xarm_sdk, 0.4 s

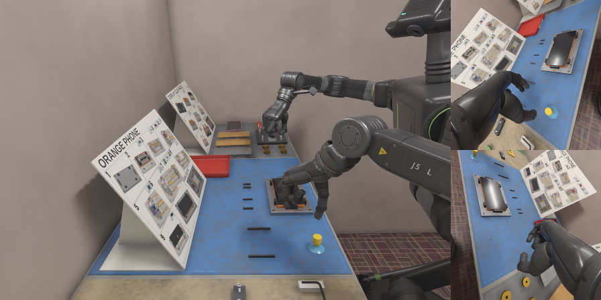R 478 -157 108, 0 0 -100, 55 83 0, 15, tips 17 26 107, 17 68 108, 6 44 74, -10 40 66, -21 39 59. L 383 307 107, 0 -1 -100, -87 50 0, 53, tips 15 -12 125, 24 -81 125, 6 -81 125, -10 -40 66, -21 -39 60. Base. Camera 399 875 470, 25 -90 -37, -97 -25 -5
right.set_servo_cartesian([478.3, -156.7, 107.6, 179.9, 0.1, 146.6])
right.set_gripper_position(131)
right.move_thumb(17.1, 25.8, 106.7)
right.move_index(17.2, 67.5, 107.6)
right.move_middle(6.1, 43.6, 73.9)
right.move_ring(-9.7, 40.2, 65.9)
right.move_little(-21.2, 39.3, 59.3)
left.set_servo_cartesian([383.1, 306.7, 107.0, -179.7, -0.2, -119.7])
left.set_gripper_position(473)
left.move_thumb(15.2, -12.4, 124.7)
left.move_index(23.6, -80.8, 125.5)
left.move_middle(6.1, -80.9, 125.2)
left.move_ring(-9.7, -40.1, 66.1)
left.move_little(-21.3, -38.9, 59.6)
base.move(0.0, 0.0, 0.0)

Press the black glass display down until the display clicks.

right.set_gripper_position(135)
right.move_thumb(17.4, 26.2, 106.4)
right.move_index(16.5, 68.0, 108.4)
right.move_middle(6.1, 43.8, 73.5)
right.move_ring(-9.7, 40.5, 65.5)
right.move_little(-20.9, 39.3, 59.4)
left.set_servo_cartesian([377.3, 333.8, 106.7, -179.9, -0.2, -123.2])
left.move_thumb(15.3, -12.6, 125.0)
left.move_index(23.7, -80.6, 125.7)
left.move_middle(6.0, -80.6, 125.7)
left.move_ring(-10.3, -40.1, 66.1)
left.move_little(-20.8, -38.9, 59.7)
